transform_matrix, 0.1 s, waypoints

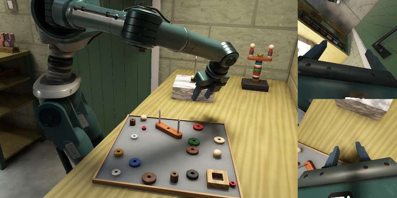R 515 -234 86, -14 48 -87, 96 29 1, 47. L 330 350 305, 0 0 -100, 0 100 0, 110. Base. Camera 220 -1041 436, 11 91 -40, 99 -12 1
right matrix: -0.251 0.958 -0.136 0.515 0.829 0.286 0.481 -0.234 0.500 0.008 -0.866 0.086; gripper: 0.047
left matrix: -1.000 -0.001 0.000 0.330 -0.001 1.000 -0.001 0.350 0.000 -0.001 -1.000 0.305; gripper: 0.110
base: 0.000 0.000 0.000

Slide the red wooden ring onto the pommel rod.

right matrix: -0.250 0.958 -0.143 0.499 0.831 0.288 0.475 -0.284 0.496 0.000 -0.868 0.074
left matrix: -1.000 -0.001 0.000 0.330 -0.001 1.000 0.000 0.351 0.000 0.000 -1.000 0.305
base: 0.000 0.000 0.001
